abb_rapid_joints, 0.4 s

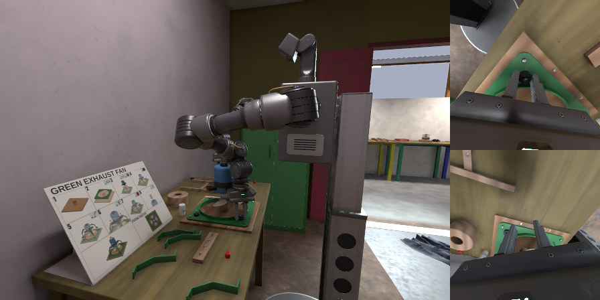R joints 100 28 -123 107 -58 5 41, 486 -210 141, -5 7 -100, -82 -57 0, 34. L joints 80 4 -123 126 -68 -28 155, 289 96 42, 0 0 -100, 82 57 0, 25. Torso joints 789. Base. Camera 50 949 459, 34 -93 -14, -94 -34 0
T_ROB_R: MoveAbsJ [100.2,28.3,-122.8,106.7,-57.7,4.6,41.1], vmax, fine, tool0;
T_ROB_R: g_MoveTo 34.0;
T_ROB_L: MoveAbsJ [79.6,3.6,-122.6,126.3,-68.1,-27.7,155.0], vmax, fine, tool0;
T_ROB_L: g_MoveTo 24.6;
Set_torso [789.3];
Set_base [0.0,0.0,0.0];

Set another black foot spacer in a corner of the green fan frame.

T_ROB_L: MoveAbsJ [78.0,3.8,-123.2,124.6,-67.5,-28.7,153.2], vmax, fine, tool0;
T_ROB_L: g_MoveTo 0.4;
Set_base [0.1,0.0,0.0];
